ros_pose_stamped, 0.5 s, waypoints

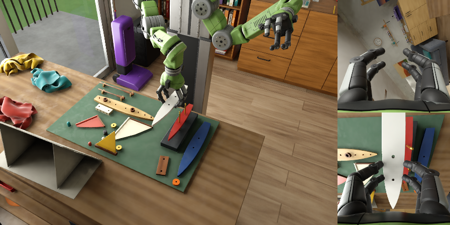R 461 159 177, 0 -1 -100, 0 100 -1, 41, tips 19 -29 146, 18 28 145, -18 27 145, -18 -30 146. L 342 482 491, 100 1 -9, -8 49 -87, 39, tips 18 28 147, 18 -27 146, -18 -28 147, -18 28 147. Base. Camera 1243 534 935, -65 -32 -69, -45 89 1
right_pose: {position: {x: 0.4608, y: 0.1591, z: 0.1773}, orientation: {x: 0.002, y: -1.000, z: 0.005, w: 0.002}}
right_gripper: {position: 0.0412}
right_thumb: {thumb_x: 0.0187, thumb_y: -0.0290, thumb_z: 0.1456}
right_index: {index_x: 0.0184, index_y: 0.0283, index_z: 0.1453}
right_middle: {middle_x: -0.0184, middle_y: 0.0270, middle_z: 0.1452}
right_ring: {ring_x: -0.0184, ring_y: -0.0300, ring_z: 0.1460}
left_pose: {position: {x: 0.3425, y: 0.4823, z: 0.4907}, orientation: {x: -0.372, y: 0.637, z: -0.338, w: 0.585}}
left_gripper: {position: 0.0389}
left_thumb: {thumb_x: 0.0182, thumb_y: 0.0276, thumb_z: 0.1466}
left_index: {index_x: 0.0184, index_y: -0.0273, index_z: 0.1464}
left_middle: {middle_x: -0.0184, middle_y: -0.0278, middle_z: 0.1467}
left_ring: {ring_x: -0.0184, ring_y: 0.0281, ring_z: 0.1469}
base: {forward: 0.0000, left: 0.0000, turn_left: 0.000}

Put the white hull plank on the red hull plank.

right_pose: {position: {x: 0.4592, y: 0.1674, z: 0.1697}, orientation: {x: 0.002, y: -1.000, z: 0.000, w: 0.001}}
right_gripper: {position: 0.0267}
right_thumb: {thumb_x: 0.0186, thumb_y: -0.0157, thumb_z: 0.1419}
right_index: {index_x: 0.0184, index_y: 0.0102, index_z: 0.1402}
right_middle: {middle_x: -0.0184, middle_y: 0.0105, middle_z: 0.1405}
right_ring: {ring_x: -0.0184, ring_y: -0.0093, ring_z: 0.1402}
left_pose: {position: {x: 0.3425, y: 0.4815, z: 0.4909}, orientation: {x: -0.372, y: 0.637, z: -0.338, w: 0.585}}
left_gripper: {position: 0.0391}
left_thumb: {thumb_x: 0.0182, thumb_y: 0.0276, thumb_z: 0.1465}
left_index: {index_x: 0.0184, index_y: -0.0277, index_z: 0.1464}
left_middle: {middle_x: -0.0184, middle_y: -0.0281, middle_z: 0.1467}
left_ring: {ring_x: -0.0184, ring_y: 0.0279, ring_z: 0.1469}
